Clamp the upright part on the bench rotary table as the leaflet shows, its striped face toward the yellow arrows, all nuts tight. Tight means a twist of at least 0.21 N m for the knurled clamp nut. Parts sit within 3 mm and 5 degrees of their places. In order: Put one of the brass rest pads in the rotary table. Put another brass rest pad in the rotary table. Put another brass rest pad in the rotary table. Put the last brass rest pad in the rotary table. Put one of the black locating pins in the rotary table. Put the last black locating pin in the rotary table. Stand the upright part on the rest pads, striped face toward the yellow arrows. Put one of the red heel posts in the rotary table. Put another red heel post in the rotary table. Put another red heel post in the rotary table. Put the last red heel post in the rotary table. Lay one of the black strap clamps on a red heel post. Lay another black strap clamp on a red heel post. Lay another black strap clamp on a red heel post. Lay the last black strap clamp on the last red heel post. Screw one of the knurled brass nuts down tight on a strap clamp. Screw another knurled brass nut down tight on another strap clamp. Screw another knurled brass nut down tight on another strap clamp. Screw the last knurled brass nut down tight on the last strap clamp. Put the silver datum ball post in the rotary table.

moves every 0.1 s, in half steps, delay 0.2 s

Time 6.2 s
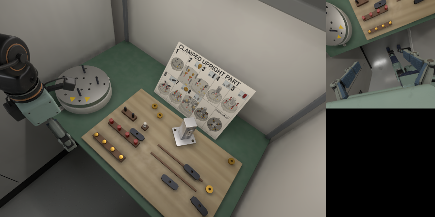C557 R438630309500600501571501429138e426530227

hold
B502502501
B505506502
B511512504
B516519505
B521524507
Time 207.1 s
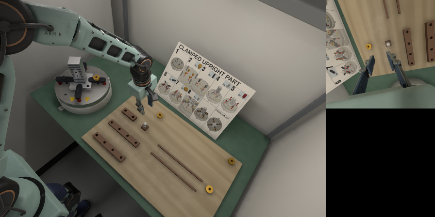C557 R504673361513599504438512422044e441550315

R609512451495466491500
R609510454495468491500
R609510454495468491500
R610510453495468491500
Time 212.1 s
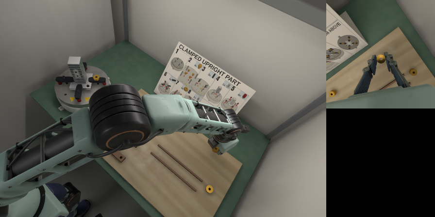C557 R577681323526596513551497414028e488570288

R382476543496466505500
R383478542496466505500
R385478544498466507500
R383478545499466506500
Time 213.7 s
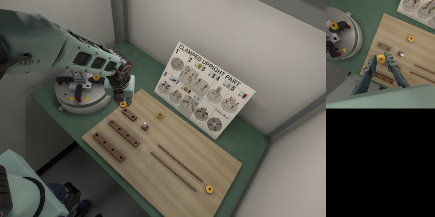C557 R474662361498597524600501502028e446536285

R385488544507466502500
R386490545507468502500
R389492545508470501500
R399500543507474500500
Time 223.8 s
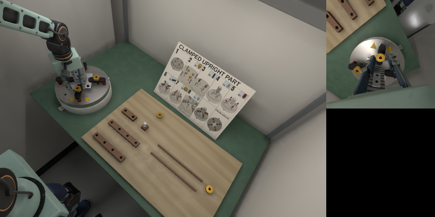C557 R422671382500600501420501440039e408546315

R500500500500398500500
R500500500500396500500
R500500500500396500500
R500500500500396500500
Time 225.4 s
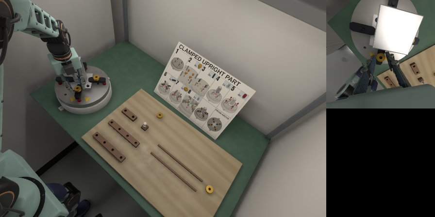C557 R422671382500600502579499562037e434547314

R500502500499398498500
R500500500500398500500
R499500498500398500500
R503500500500398500500
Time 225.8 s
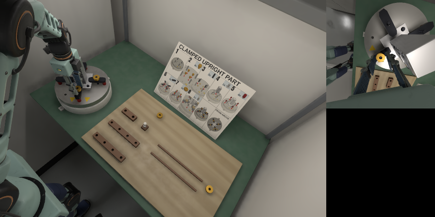C557 R422671382501600501512499599037e441549314

R500500500500398500500
R500500500500404500500
R500500500500442500500
hold
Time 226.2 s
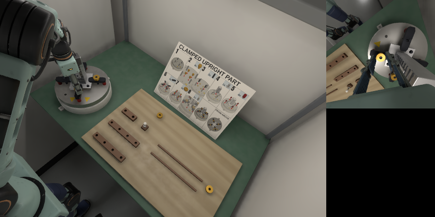C557 R422671382500600502438499578037e449552314

R500500500500498500500
hold
R500500500500504500482
R500500500500522500500
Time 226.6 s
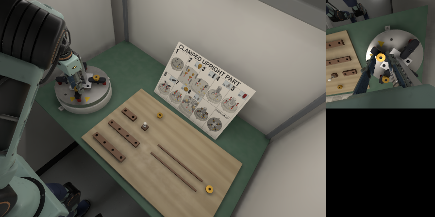C557 R422671382500600502420499559037e451553314

R499500498500546500500
R500500500500572500500
R502500499500592500500
R502500499500602500500
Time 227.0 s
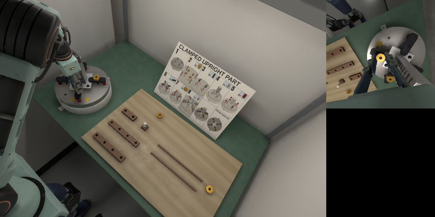C557 R422671382500600502436499577029e450552313

R502500499500604500500
R502500499500604500500
R502500499500604500500
R502500499500602500500
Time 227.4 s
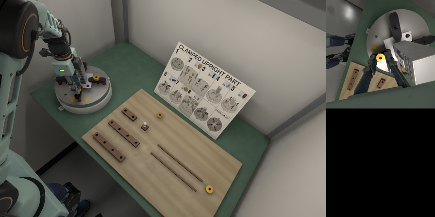C557 R422671382500600502508498600028e442549314

R502500499500602500500
R500500497500602500500
R500500497500602500500
R500500497500602500500
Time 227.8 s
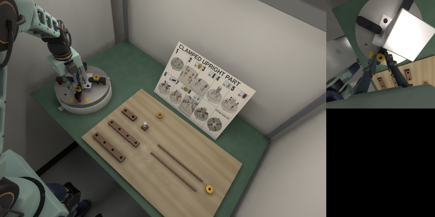C557 R422671382500600502577499564028e435547314

R500500497500602500500
R500500497498602501500
R500500497498604501500
R500500497500604500500
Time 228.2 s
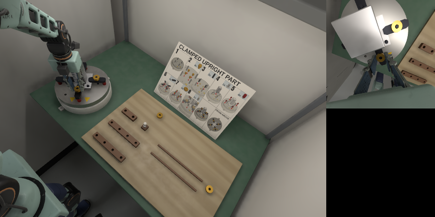C557 R422671383500600502600500492028e428545314

R500500497500602500500
R499500498500602500500
R499500498500602500500
R499500498500604500500
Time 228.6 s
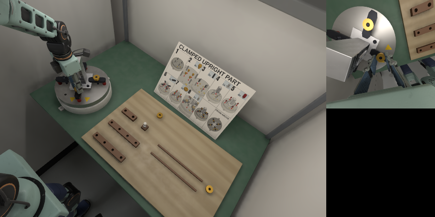C557 R422671382500600501565501424028e422545314

R499500498501604502500
R499500498501602502500
R499500498500602500500
R499500498500602500500
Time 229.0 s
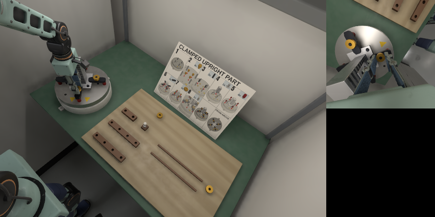C557 R423672382500600501491501400028e415545315

R499500498500604500500
R499500498500604500500
R497500500500594500500
R498500501500558500500
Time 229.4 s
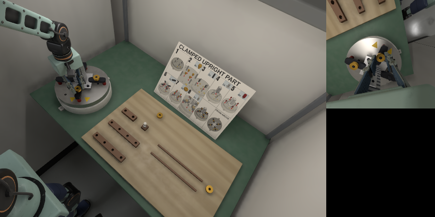C557 R422672382500600501423501436028e409546315

R500500500500520500500
hold
hold
R500500500500476500510
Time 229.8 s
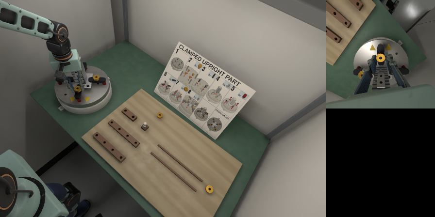C557 R422672382500600501405501468028e405546315

R500500500500450500508
R500500500500426500500
R500500500500406500500
R500500500500396500500
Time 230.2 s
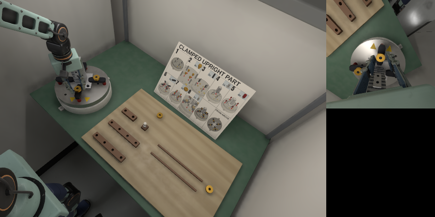C557 R422672382500600501416501445037e407546315

R500500500500396500500
R500500500500396500500
R500500500500394500500
R500500500500394500500
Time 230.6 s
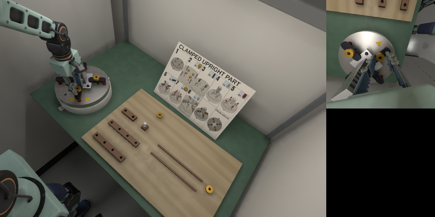C557 R422672382500600501480501402037e413545315

R500500500500394500500
R500500500500396500500
R500500500500396500500
R500500500499396498500
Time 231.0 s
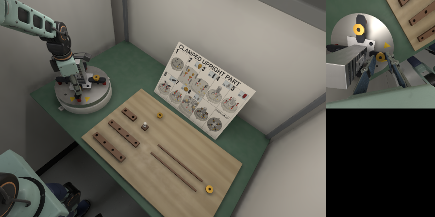C557 R422672382500600501557501418037e419545314

R500500500499394498500
R500500500500394500500
R502500499500394500500
R500500500500396500500e538506501
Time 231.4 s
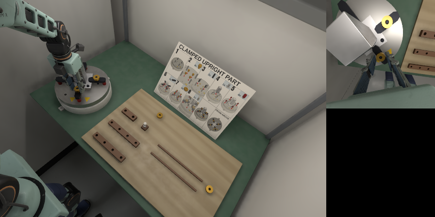C557 R422672382501600501599500484037e425545314

R500500500498396501500
R503500500500396500500
R500500500500396500500
R497500500499396498500
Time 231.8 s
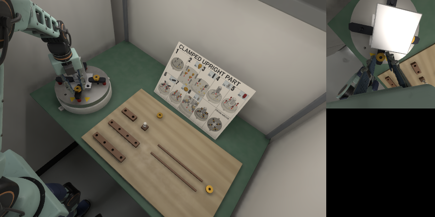C557 R422672382500600501580499560037e433546314

R500502500499394498500
R501502502500396500500
R500500500500396500500
R500500500500394500500
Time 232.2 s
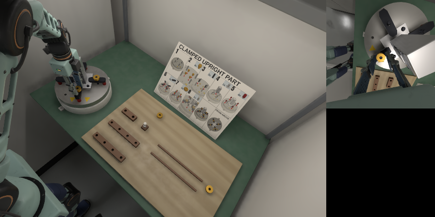C557 R422672382501600501513499599037e440548314

R500500500500394500500
R500500500500394500500
R500500500499402498500
R500500500500440500500
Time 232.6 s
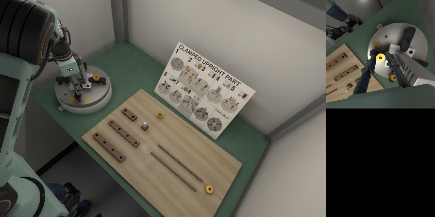C557 R422672382500600502437499577037e448551314

hold
R502500499500498500500
hold
hold
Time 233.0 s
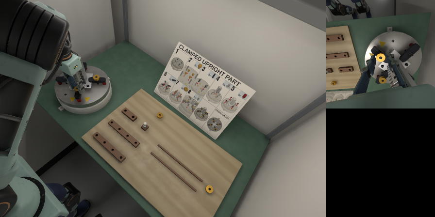C557 R422672382500600502413499549037e452554314

hold
R500500500500522500482
R500500500500548500500
R498500501500574500500
R502500499500596500500
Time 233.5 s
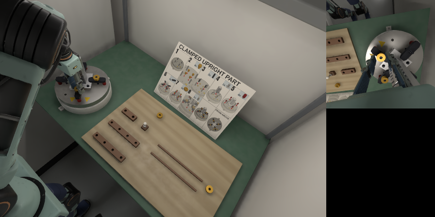C557 R423672382500600502420499559033e452553314

R502500499500604500500
R502500499500604500500
R502500499500604500500
R502500499500604500500
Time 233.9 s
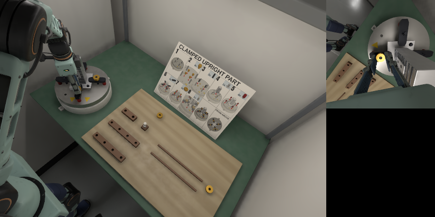C557 R422672382500600501479499598028e445550314

R502500499500606500500
R502500499500606500500
R500500497500606500500
R500500497500606500500
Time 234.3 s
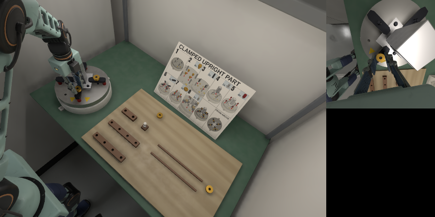C557 R422672382500600501555499584028e438548314

R500500497500606500500
R500500497500604500500
R500500497500606500500
R500500497500606500500
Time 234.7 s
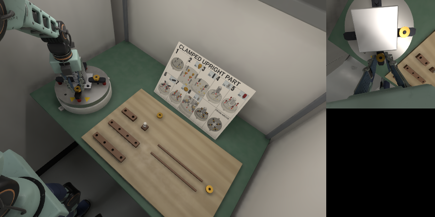C557 R422672382500600502598500518028e430546314

R500500497498606501500
R500500497498604501500
R499500498500606500500
R499500498500606500500
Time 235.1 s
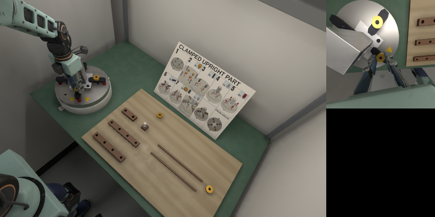C557 R422672382500600501581501442028e424545314

R499500498500606500500
R499500498500604500500
R499500498500604500500
R499500498500606500500
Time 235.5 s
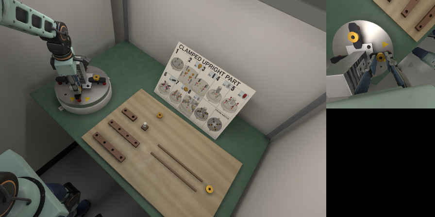C557 R422672382500600501514501401028e417545315

R499500498500604500500
R499500498500604500500
R499500498500604500500
R499500498500596500500
